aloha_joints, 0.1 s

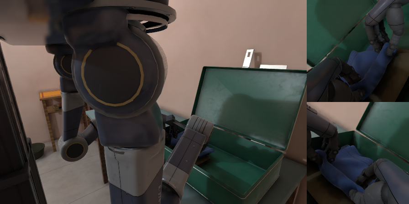R joints 42 3 -62 106 20 -60 2, 442 0 69, 3 35 -94, 91 37 17, 2, tips 20 41 123, 19 59 126, 4 56 124, -13 52 122, -28 54 109. L joints -5 -4 5 113 26 -67 -28, 439 114 69, 14 -15 -98, -87 46 -20, 3, tips 15 -41 122, 21 -60 125, 5 -59 125, -12 -54 122, -27 -55 109. Torso joints 591. Base. Camera -12 -406 450, 54 79 -28, 82 -57 -3
[-0.087, -0.071, 0.084, 1.966, 0.449, -1.165, -0.485, 0.03, 0.015, -0.041, 0.122, 0.021, -0.060, 0.125, 0.005, -0.059, 0.125, -0.012, -0.054, 0.122, -0.027, -0.055, 0.109, 0.736, 0.055, -1.087, 1.844, 0.357, -1.050, 0.029, 0.02, 0.020, 0.041, 0.123, 0.019, 0.059, 0.126, 0.004, 0.056, 0.124, -0.013, 0.052, 0.122, -0.028, 0.054, 0.109, 0.591, 0.000, 0.000, 0.000]

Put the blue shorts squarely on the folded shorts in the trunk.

[-0.093, -0.118, 0.076, 1.982, 0.436, -1.147, -0.481, 0.00, 0.018, -0.064, 0.112, 0.020, -0.043, 0.119, 0.005, -0.050, 0.121, -0.012, -0.053, 0.121, -0.027, -0.055, 0.109, 0.757, -0.017, -1.071, 1.856, 0.344, -1.075, -0.035, 0.00, 0.019, 0.065, 0.111, 0.020, 0.042, 0.119, 0.005, 0.050, 0.121, -0.013, 0.052, 0.122, -0.028, 0.054, 0.109, 0.591, 0.000, 0.000, 0.000]
